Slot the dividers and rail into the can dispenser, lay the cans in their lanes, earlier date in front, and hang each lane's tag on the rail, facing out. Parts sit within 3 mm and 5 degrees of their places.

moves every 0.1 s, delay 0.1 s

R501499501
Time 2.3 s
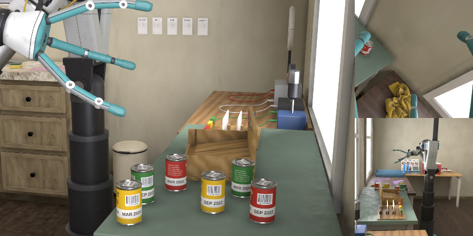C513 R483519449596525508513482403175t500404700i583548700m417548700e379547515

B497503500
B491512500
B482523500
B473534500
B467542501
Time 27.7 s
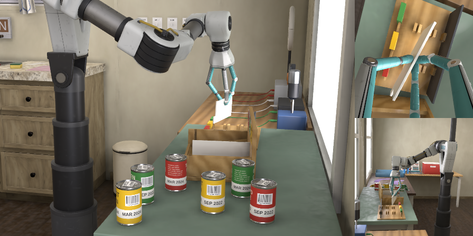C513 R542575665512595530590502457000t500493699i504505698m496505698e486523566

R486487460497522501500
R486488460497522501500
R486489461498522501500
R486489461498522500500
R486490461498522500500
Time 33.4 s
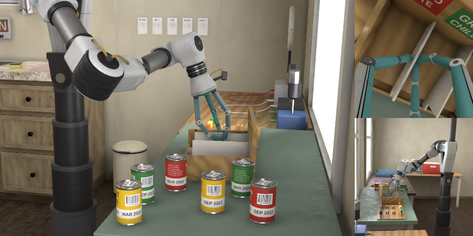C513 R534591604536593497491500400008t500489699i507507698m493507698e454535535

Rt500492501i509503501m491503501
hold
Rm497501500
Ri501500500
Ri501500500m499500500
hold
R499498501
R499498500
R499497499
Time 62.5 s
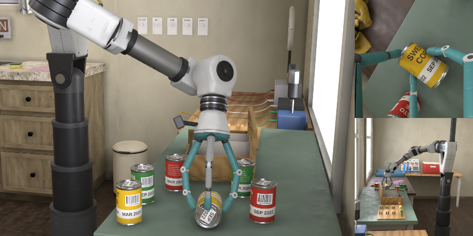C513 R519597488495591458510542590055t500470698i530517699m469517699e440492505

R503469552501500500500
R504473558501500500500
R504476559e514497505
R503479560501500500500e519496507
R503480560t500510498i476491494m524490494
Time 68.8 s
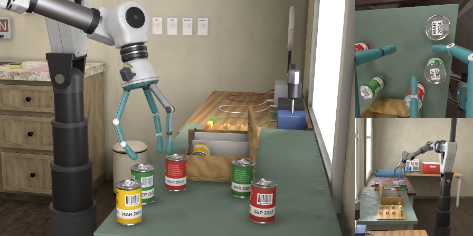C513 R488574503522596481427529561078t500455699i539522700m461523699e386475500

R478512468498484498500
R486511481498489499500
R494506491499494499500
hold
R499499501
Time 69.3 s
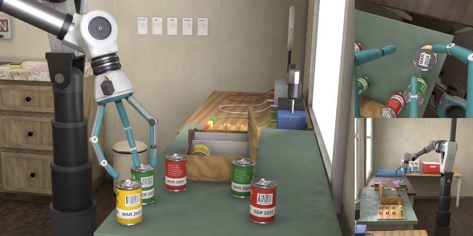C513 R480578490528595486415532543078t500455699i539522700m461523699e375472504

R499499502
hold
hold
R500511501
R500523500
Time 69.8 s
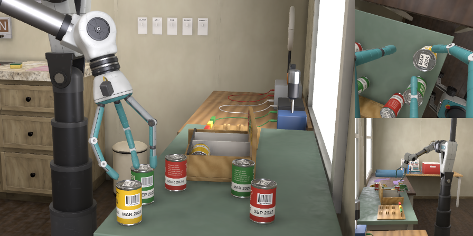C513 R480578490529595486416532543078t500455699i539522700m461523699e375472504

R499530500
R499527500
R499517502
hold
R500501502
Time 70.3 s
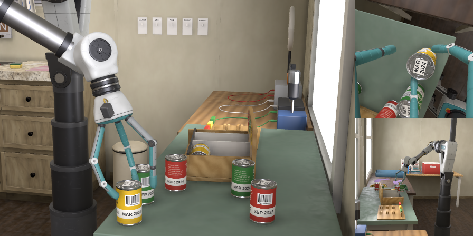C513 R480589489528595486415532543078t500455699i539522700m461523699e379474502

Rt500503500i497499500m502498500
Rt500508500i493496500m507496500
Rt500503500i496498500m504498500
Rt500514498i482490497m518490497
Rt500503500i497498500m503498500
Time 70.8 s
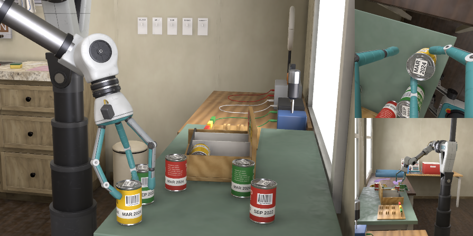C513 R480589489529595486415532543066t500460699i534520700m466520699e380474502

Rt500504500i501500500m499501500
Rt500506499i485493497m514494497
Rt500519495i473485492m528485492
Rt500519495i470484491m530484491
Rt500491503i499505501m502504501
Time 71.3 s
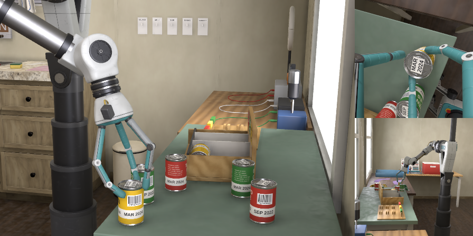C513 R480589489529595486415532543046t500478696i530511699m469512699e380474502

Rt500486504i499507501m502506501
Rt500484504i499508501m503507501
Rt500496501i497506500
Rt500501500i496504500
Rt500503499m504501499
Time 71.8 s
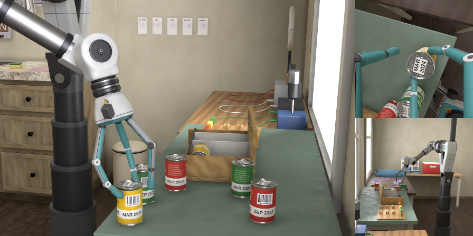C513 R480589489529595486415532543061t500463700i532519700m468518700e380474502

Ri495501499m505501499
Ri495500499
R499499501500499501500i495499499m506500499
R499497500501499502500i495499499m507500499
R502495498502500505500i494498499m507499499
R506494496505500511500m507499499
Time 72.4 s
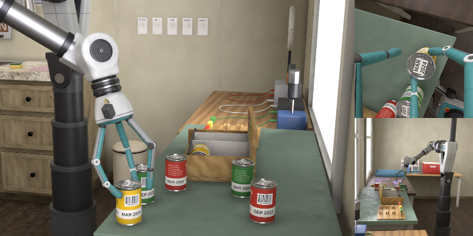C513 R480589489527595487415530542060t500466699i532520700m469519700e380474502

R511494495508500516500i493497499m507498499
R515496495510500520500m508497499
R516498495510500520500i492497499
R516501495509500518500i492497499m508497499
R515502495507500514500i491497499m509497499
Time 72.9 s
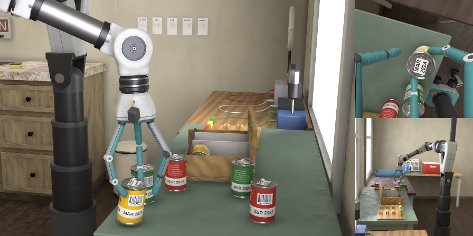C513 R484589487503600499411503545059t500466699i532518700m469518700e395478499

R515502494
R516501493500500501500i490497498
R517502493497500494500m509498498
R516505492494500489500
R516508492492500486500i490498499m510498498
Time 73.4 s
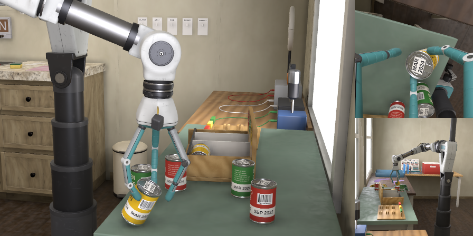C513 R491590484497600502411497545057t500466699i531516699m469517700e409481498

R514511492491500484500i489499499m510498498
R512514493490500482500
R510516495490500482500i489500498m511499498
R507516497491500482500i488500498m511500498
R505515499492500484500m512500498
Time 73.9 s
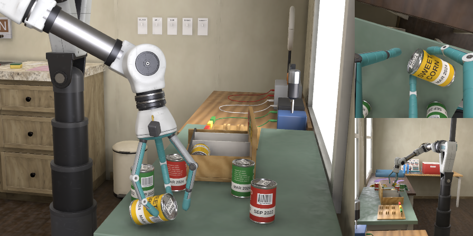C513 R499596479521597488413524543057t500466699i531516700m469516699e404481498

R502511501494499487500
R501507502496499490500t500495500i492502498m508502499
R500503502t500490500i498505498m502506499
R501500502t500489500i501507499m498507499
R501498501i503506499m497506499
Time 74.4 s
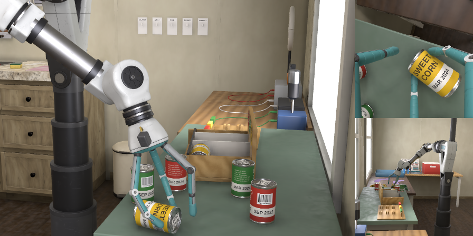C513 R502600478536591482418540541066t500458699i532520699m468521699e399481499

Ri504504500m496504500
R500498501i505502500m495501500
R497498502i505499501m495499501
R491499506i504498501m496498501
R484499509499500499500
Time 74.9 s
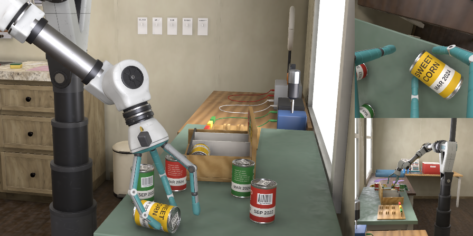C513 R502599478536591482418541541079t500454699i538524699m462524699e399481499

R480500512i501499500
R481500511
R488499508500500499500
hold
hold
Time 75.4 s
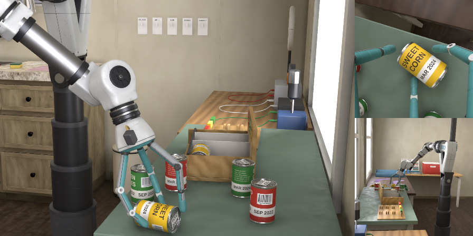C513 R495600482537591481419542540080t500454699i540523699m460523700e394479499

hold
hold
hold
R499499500
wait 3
R498498501
R497498501499499500500t500503500i498499500m502498500
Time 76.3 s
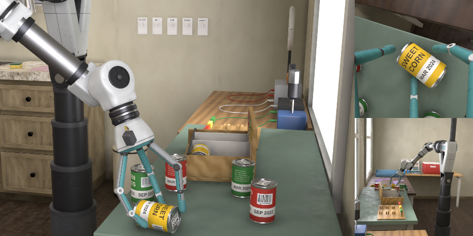C513 R495600481538591481419542540080t500454699i540523699m460523700e394479499

Rt500508500i493496500m507495500
R498498502500499500500t500512500i490494500m510494500
Rt500512500i490494500m511494500
Rt500512500i490494500m501500500
R499499501t500502499i496498499m505498498
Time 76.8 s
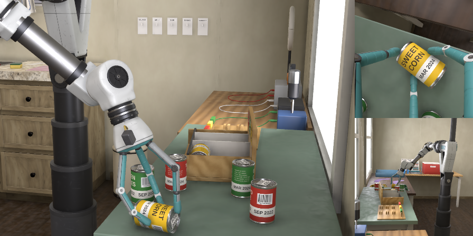C513 R495600481538591482418542539060t500465700i532518700m468518700e393478499

Rt500507498i488494497m514492496
Rt500512496i481490494m524486493
Rt500515496i478490494m524487494
Rm523489494
Rm523489494
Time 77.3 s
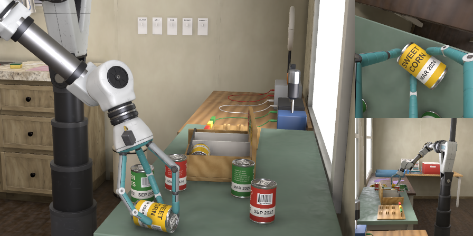C513 R495600481538591482418542539055t500468698i530516699m469517699e393478499

Rm524489494
Ri478492494
hold
R499497502
R500487503500502500500
R501474506501505500500
R508462519502511500500t500511498i477491494
R514457534503517500500
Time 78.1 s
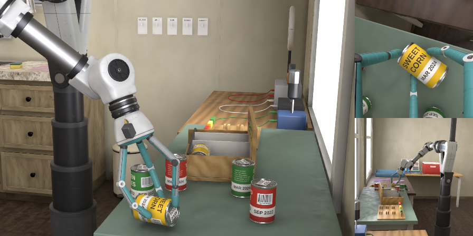C513 R495595482537591481420541543055t500470698i530517699m469517699e392477499

R521460547503520500500
R525466553503522501500i477492494m525490494
R527472557503522501500
R527475558503523500500
R527478559503523500500e549512498
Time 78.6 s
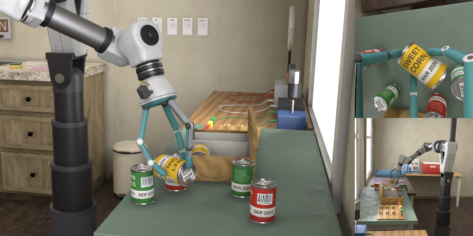C513 R504580503529592475437538567055t500470698i529518699m468518699e399479499

R527479560502523499500e555510501
R528480560501522499500e562510505
R527483561501522499500t500509498i476492494m526491494e564510509
R528485560501523499500e567511514
R528486561501523498500e568510519
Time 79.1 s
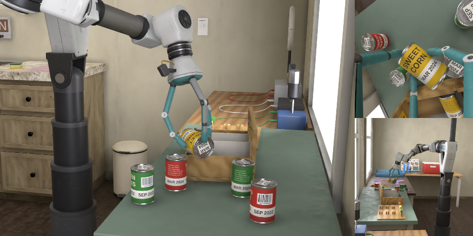C513 R516572528521593469464537586055t500470698i529518699m468518699e424485500

R528489561500523498500e568511524
R528491561500522498500e568510530
R527497561499522497500
R526504558499522497500
R519514546499519497500t500508499i476493494m526491494
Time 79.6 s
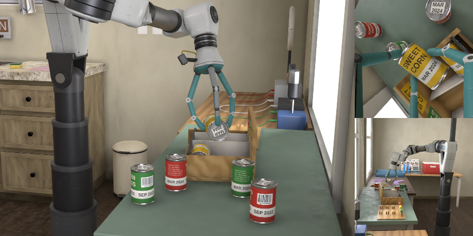C513 R528569554512592463497538592055t500470698i529518699m468519699e456490513

R512519530499514498500
R505515514500508498500
Rm526492494
R499500501500501499500
Rt500507499
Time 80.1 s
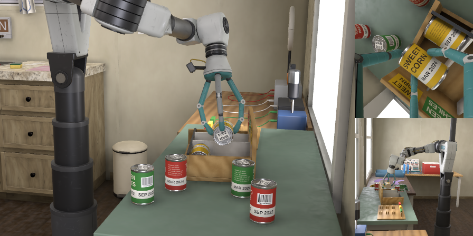C513 R532575564508591460513539591055t500471698i529519699m469519699e469496523

hold
R500499502i476493494
R502505500501499500500
R505512499502499500500
R505518498t500506499
R504521500i475493494
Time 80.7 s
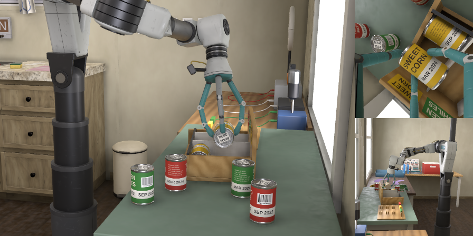C513 R533577564508592461513538592055t500471698i529519699m469519699e469497523

R503522502
R503522502499499499500
R502520502m526492494
R500516502498500500500
R499509502
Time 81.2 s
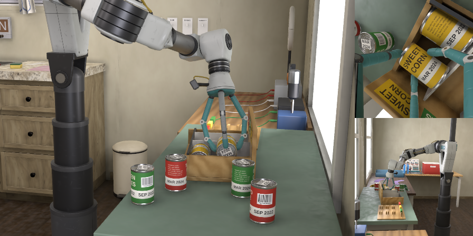C513 R535588564508592461512538592055t500471698i529519699m469519699e469502526

hold
hold
Rm526493494
hold
Rt500506499
hold
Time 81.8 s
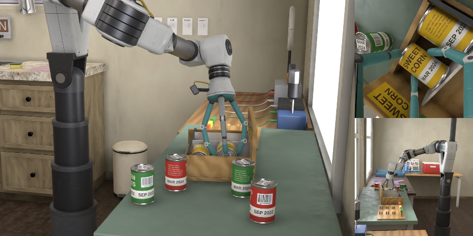C513 R535590564508591460512539591055t500471698i530519699m469520699e470503527

Rt500503499i487497497m513496497
R499498500t500500499i500500501m500500501
R499498499t500499500i501500500m499501500
R499497499t500498500i501501500m499501500
Rt500498500i501501499m499501499
R499498500t500497501i501501500m498501500
R499497500t500491501i506503500m495502500e500495498
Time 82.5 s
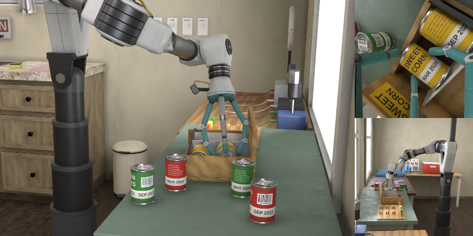C513 R535590563508591460512539591061t500468698i533520699m466521699e469503526

R497494501t500491501i505502500m496501500
R496492501m498500500
R495491502t500497500
R496486501i501499500m501499500
R498479501
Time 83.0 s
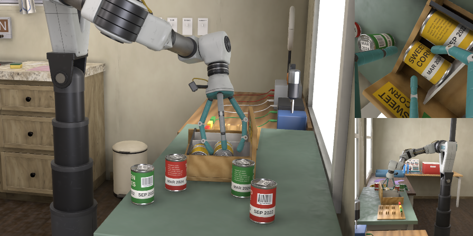C513 R534588563508591460512539591074t500458699i537522699m463522700e469501525

R498469502t500497500i502501500m498501500
R498459504500501501500
R499453497500502502500i501501500
R502452483500503502500
R505459465501504502500
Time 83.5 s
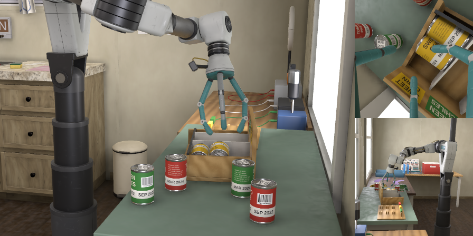C513 R533572563507591460513539591078t500455699i539523699m461523700e469495523

R507471451501504502500
R510482444501504503500e481484483
R511491441500504503500e484489487
R513496440500504502500e486491489
R512500440500504502500
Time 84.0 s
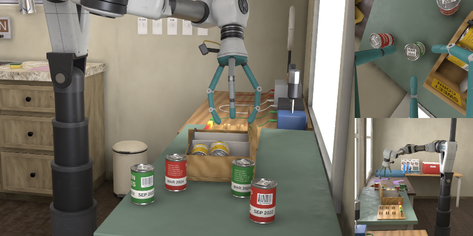C513 R537563540500592461517538591078t500455699i539523699m461523700e463487517

R512502440500503502500
R512504440500503502500
R513507441500503502500
R513510441500504502500
R512515443499504502500
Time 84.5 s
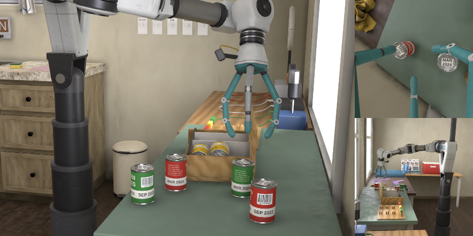C513 R543565513495592462520538590078t500455699i539523699m461523700e459487514

R511521446499504501500e510507508
R508526457499503501500e513509510
R505527471499502501500
R503521486
R500511495
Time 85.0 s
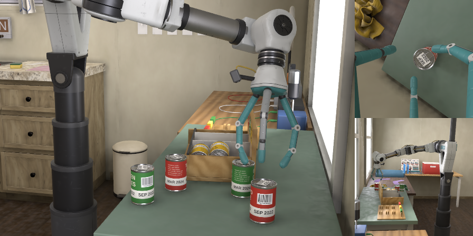C513 R548576493490592463524539589078t500455699i539523699m461523700e464490518

R499503500
hold
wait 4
R499498502
hold
hold
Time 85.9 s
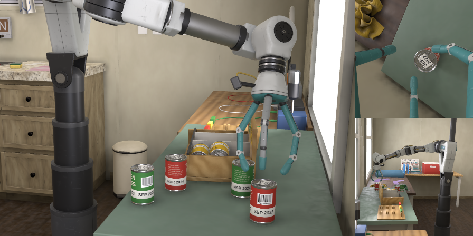C513 R548578492490592462524539589078t500455699i539523699m461523700e464491519

R498510502501501500500
R498521502
R497529502
R498526502
R498517502
R499507502
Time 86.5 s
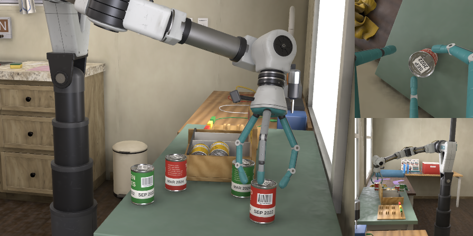C513 R547587492489592463525538589078t500455699i539523699m461523700e465495520

hold
Rt500503500i498499500m502498500
Rt500508500i493496500m507496500
Rt500501500i498499500m502499500
Rt500510499i487493498m513493498
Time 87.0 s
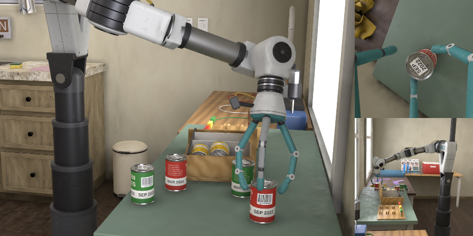C513 R547589493490592463525538589072t500458699i537522699m463521700e466496521

Rt500522495i473484493m528484493
Rt500535490i459476485m542476485
Rt500525492i462480486
Rt500485505i499506502m501506501
Rt500480507i499507502m500508502
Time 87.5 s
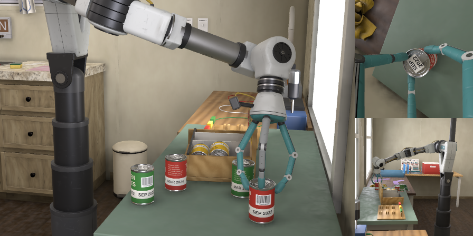C513 R547589492490592463525538589043t500481694i531511698m470511698e466496521

Rt500479506i498508502m501509501
Rt500494501i496505500m502505500
Rt500503499i496504500m504503500
Rt500505499m504502500
Rt500504499i496501499m505500499
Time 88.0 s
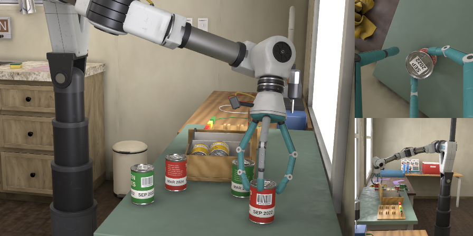C513 R547589492490592463525538589062t500462700i531519700m468520700e466496521

Ri496500499
Ri495499499m506499499
R499498501m506498499
R498496499505500498500i495498499m507498499
R496494496511499497500m507497499
R494493491516500495500i494497499m508497499
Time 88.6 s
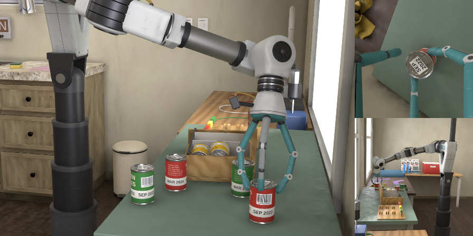C513 R547589492491594466525535590060t500466699i531520700m468520700e465496520

R494493488519500494500
R494496486521500494500m508497498
R495498485522500494500i492497498m508497498
R495500486520500494500m508496498
R495502485517500494500i491497498
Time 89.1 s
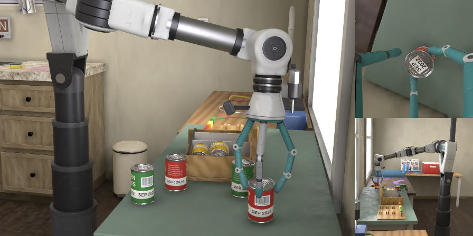C513 R546588488498600495526505596058t500466699i532518700m470517700e460495516

R493503485
R493502484503500499500i491498498
R493502484495500501500i490498499m509499499
R493503483490500503500e507501506
R492507483485500504500e505502503
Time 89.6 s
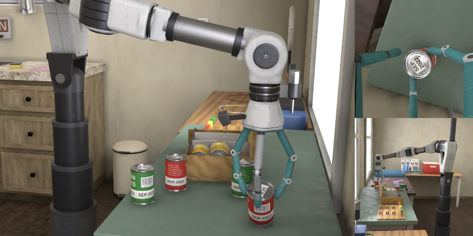C513 R544590481501600504526495596057t500466699i531517699m469516699e461496518

R493509483482500505500m510499499e505503504
R493513486480500506500i490499499m510500499
R495515489480500506500
R496515492481500505500i489500498
R497514494482500505500i489499498m510500498
